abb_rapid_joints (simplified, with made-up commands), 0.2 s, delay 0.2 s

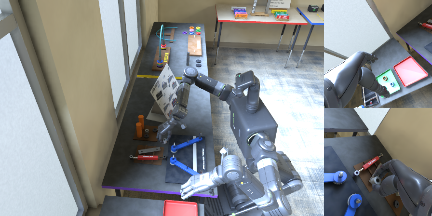R joints 116 36 -111 112 62 -60 73, 527 -82 121, 0 0 -100, 97 25 0, 18, tips 15 29 124, 23 62 125, 6 61 126, -10 42 56, -22 42 51. L joints 111 76 -55 90 91 -99 3, 452 460 371, 0 0 -100, -98 21 0, 96, tips 15 12 123, 21 -106 124, 4 -106 125, -13 -107 122, -28 -104 102. Torso joints 186. Base. Camera 664 1043 1313, -8 -77 -63, -99 10 0
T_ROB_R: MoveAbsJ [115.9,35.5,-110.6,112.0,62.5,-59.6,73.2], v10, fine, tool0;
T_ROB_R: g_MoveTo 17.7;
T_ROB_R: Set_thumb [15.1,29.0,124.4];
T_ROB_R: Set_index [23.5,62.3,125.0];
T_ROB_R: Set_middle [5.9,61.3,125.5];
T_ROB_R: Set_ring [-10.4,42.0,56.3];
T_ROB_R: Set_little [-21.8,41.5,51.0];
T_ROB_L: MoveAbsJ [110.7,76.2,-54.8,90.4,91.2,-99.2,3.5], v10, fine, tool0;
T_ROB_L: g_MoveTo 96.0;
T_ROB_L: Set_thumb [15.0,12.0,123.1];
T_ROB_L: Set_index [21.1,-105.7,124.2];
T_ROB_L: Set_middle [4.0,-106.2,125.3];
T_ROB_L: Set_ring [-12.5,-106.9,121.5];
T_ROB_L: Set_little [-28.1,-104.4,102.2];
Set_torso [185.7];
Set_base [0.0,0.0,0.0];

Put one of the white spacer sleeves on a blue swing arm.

T_ROB_R: MoveAbsJ [116.7,19.2,-106.2,110.8,64.6,-78.9,100.4], v400, fine, tool0;
T_ROB_R: g_MoveTo 2.9;
T_ROB_R: Set_thumb [16.4,46.7,119.3];
T_ROB_R: Set_index [22.7,55.1,123.0];
T_ROB_R: Set_middle [5.6,52.8,122.1];
T_ROB_R: Set_ring [-10.0,41.6,56.9];
T_ROB_R: Set_little [-21.4,41.5,50.9];
T_ROB_L: MoveAbsJ [110.7,76.1,-54.8,90.5,91.2,-99.2,3.6], v10, fine, tool0;
Set_base [0.1,0.0,0.0];
